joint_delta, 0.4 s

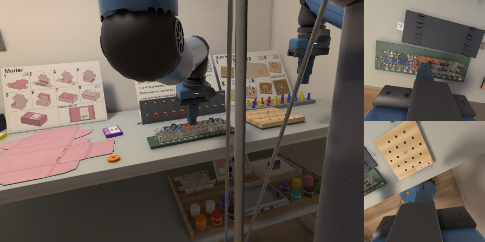R joints -5 -2 119 -1 -109 5, 435 -187 163, 14 0 -99, 0 -100 0, 2. L joints -14 -12 108 -9 -81 32, 419 170 61, 28 9 -95, 31 -95 0, 1. Torso joints 755. Base. Camera -223 172 250, 96 4 -28, 2 -100 -8

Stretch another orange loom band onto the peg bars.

R500500500500500500504 L526548466545421469504 B500500500
